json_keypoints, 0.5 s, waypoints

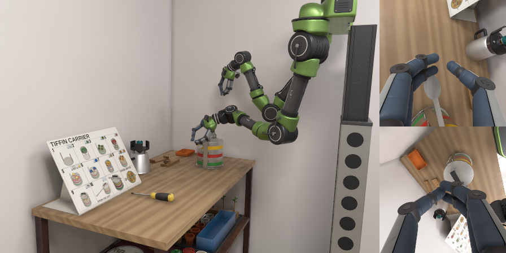R 581 -221 1242, 26 0 -97, -87 43 -23, 0, tips 0 -5 145, 12 4 146, -12 5 146. L 622 84 1007, 44 54 -72, 90 -25 36, 13, tips 0 15 146, 12 -15 147, -12 -15 146. Base. Camera -40 1642 1342, 40 -90 -15, -91 -41 2
{"right": {"points": [550.0, -220.8, 1357.6, 589.9, -224.9, 1244.1, 572.5, -216.2, 1239.4], "thumb": [0.0, -4.6, 144.8], "index": [11.5, 3.8, 146.5], "middle": [-11.5, 5.0, 146.0]}, "left": {"points": [568.9, 18.6, 1093.6, 636.3, 79.5, 1013.4, 606.8, 87.6, 1001.5], "thumb": [0.0, 15.3, 145.5], "index": [11.5, -14.6, 146.8], "middle": [-11.5, -14.6, 146.5]}, "base": [0.0, 0.0, 0.000]}

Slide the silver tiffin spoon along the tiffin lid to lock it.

{"right": {"points": [550.1, -220.8, 1357.6, 590.0, -225.0, 1244.0, 572.6, -216.3, 1239.4], "thumb": [0.0, -3.1, 144.4], "index": [11.5, 2.4, 146.0], "middle": [-11.5, 3.0, 145.4]}, "left": {"points": [565.2, 5.1, 1042.2, 637.1, 71.2, 970.5, 608.3, 81.2, 958.3], "thumb": [0.0, 14.7, 145.0], "index": [11.5, -14.3, 146.3], "middle": [-11.5, -14.5, 146.4]}, "base": [0.0, -0.1, 0.000]}
